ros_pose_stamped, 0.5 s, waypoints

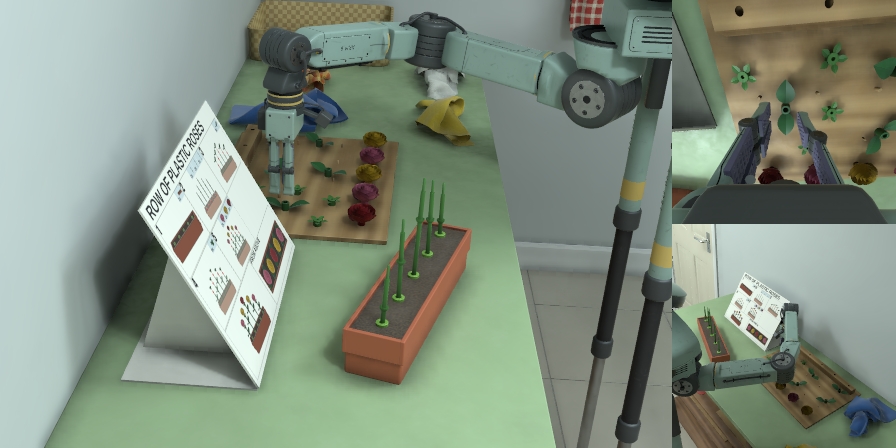R 788 62 72, 0 0 -100, -11 -99 0, 34. Base. Camera 603 1711 806, 5 -89 -44, -100 -7 3
pose: {position: {x: 0.7879, y: 0.0621, z: 0.0721}, orientation: {x: 0.998, y: -0.056, z: 0.000, w: 0.001}}
gripper: {position: 0.0340}
base: {forward: 0.0000, left: 0.0000, turn_left: 0.000}

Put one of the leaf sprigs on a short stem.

pose: {position: {x: 0.7869, y: 0.0631, z: 0.0370}, orientation: {x: 0.998, y: -0.056, z: -0.001, w: 0.001}}
base: {forward: -0.0001, left: 0.0000, turn_left: 0.000}
